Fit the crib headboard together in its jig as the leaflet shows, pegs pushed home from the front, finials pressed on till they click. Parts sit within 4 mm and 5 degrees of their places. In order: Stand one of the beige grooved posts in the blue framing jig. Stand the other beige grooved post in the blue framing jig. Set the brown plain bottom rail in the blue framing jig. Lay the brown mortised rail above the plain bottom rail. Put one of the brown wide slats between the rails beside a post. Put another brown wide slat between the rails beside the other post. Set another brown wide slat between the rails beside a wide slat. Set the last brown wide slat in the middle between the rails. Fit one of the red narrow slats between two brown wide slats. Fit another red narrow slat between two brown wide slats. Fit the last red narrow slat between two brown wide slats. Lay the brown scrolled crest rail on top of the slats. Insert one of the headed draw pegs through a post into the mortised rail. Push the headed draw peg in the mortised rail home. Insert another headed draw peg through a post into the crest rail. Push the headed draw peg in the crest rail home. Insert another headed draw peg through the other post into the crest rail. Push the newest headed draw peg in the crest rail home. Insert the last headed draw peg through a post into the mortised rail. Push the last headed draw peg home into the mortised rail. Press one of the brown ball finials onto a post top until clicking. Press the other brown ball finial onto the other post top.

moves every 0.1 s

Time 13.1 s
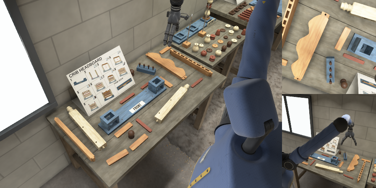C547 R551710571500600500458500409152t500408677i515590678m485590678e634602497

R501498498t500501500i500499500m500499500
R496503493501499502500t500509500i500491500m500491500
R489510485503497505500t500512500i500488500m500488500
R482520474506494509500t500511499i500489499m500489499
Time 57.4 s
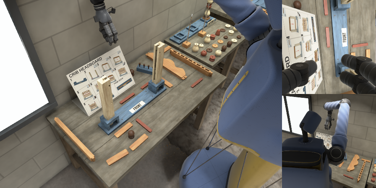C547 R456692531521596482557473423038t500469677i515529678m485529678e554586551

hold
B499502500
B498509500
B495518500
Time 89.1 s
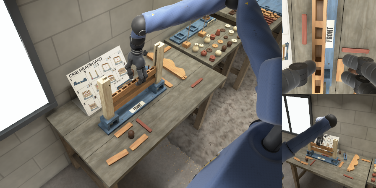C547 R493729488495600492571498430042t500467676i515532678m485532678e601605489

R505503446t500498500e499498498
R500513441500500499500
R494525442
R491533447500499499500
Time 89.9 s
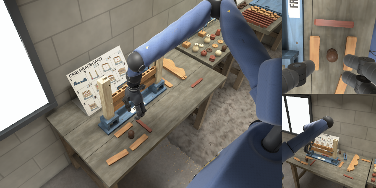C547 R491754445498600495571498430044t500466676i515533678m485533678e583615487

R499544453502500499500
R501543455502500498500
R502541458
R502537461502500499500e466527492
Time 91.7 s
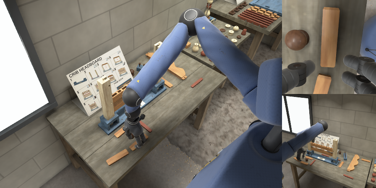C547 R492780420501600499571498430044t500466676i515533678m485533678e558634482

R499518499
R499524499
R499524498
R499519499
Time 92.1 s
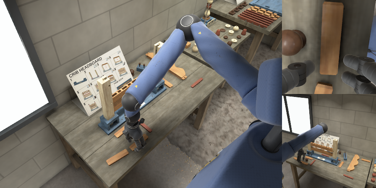C547 R491790420502600499571498430044t500466676i515533678m485533678e555641482

R500513499
R500508499
R500506498e496504498
R500503499e497501498
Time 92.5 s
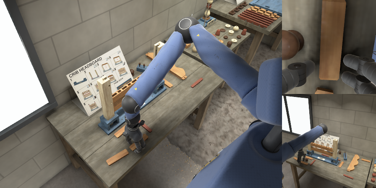C547 R491793420501600499571498430044t500466676i515533678m485533678e554644482

Re500502500
hold
Rt500499501
Rt500503501i500496500m500497500
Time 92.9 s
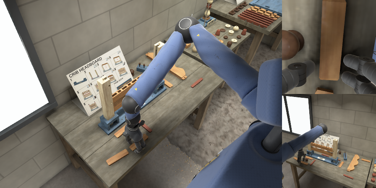C547 R491793420501600499571499430044t500466676i515533678m485532678e554644482

Rt500510500i500490500m500490500
Rt500505499i500496499m500496499
Rt500511497i500493498m500492498
Rt500515495i500490497m500490497
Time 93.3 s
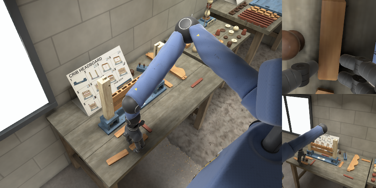C547 R491793420501600499571499430031t500472675i515526677m485525677e554644482

hold
R501499498i500491498
R501489498
R501476499t500512497
R504468502501502501500m500491498
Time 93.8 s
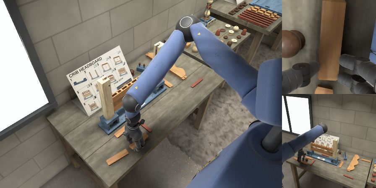C547 R492789420501600499571499430029t500474675i515525677m485525677e555641482

R510469506503505503500
R519478514506509508500
R528487522508513511500e537488515
R534492531511517514500
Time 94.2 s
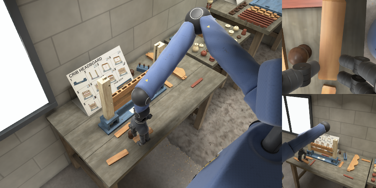C547 R499780426491599507562511422029t500474676i515525677m485525677e567633487

R534491538512520516500
R530486545511520518500
R524478551510519520500e565495519
R515470553509518520500e565492515
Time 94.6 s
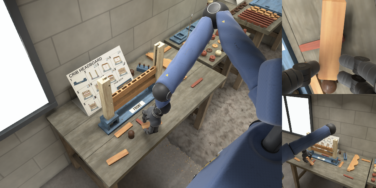C547 R510774446470592526532535412029t500474676i515525677m485525677e589631495

R509465552508517520500e565495512
R504463546506515521500e568494509
R502462540504513522500e573500507
R501463534502510522500e580513506
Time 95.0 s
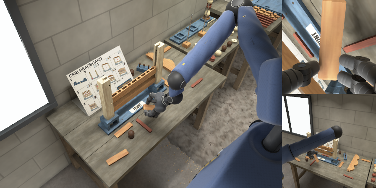C547 R512759466452578541499546411029t500474676i515525677m485525677e616628499

R500465529501508521500e586525504
R500467527501507521500e587534500
R499466526501507522500e586542496
R498462526501507524500e585549492
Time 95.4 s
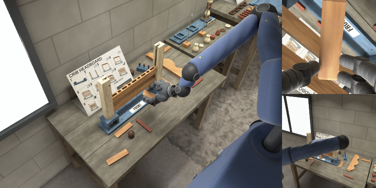C547 R511745479437561548475542413029t500474676i515525677m485525677e647638499

R497461525501507524500e577550488
R497461525501507524500e562550487
R496462524501507524500e547548489
R496463524501507523500e532544491
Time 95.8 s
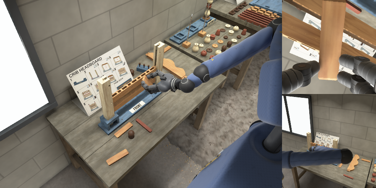C547 R510730490427539556453530417029t500474676i515525677m485525677e670654496

R496462524502507523500e518541494
R495462524502507524500e505540498
R496462525502507525500e495538501
R496463524502507524500e487534503
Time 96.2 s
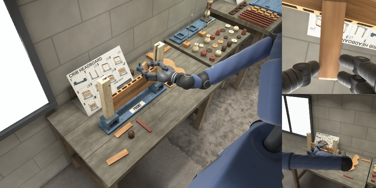C547 R509714501425516564437512423029t500474676i515525677m485525677e673667495

R496475518502506519500e483530504
R496489511502504513500
R497504504502502507500
R498510500
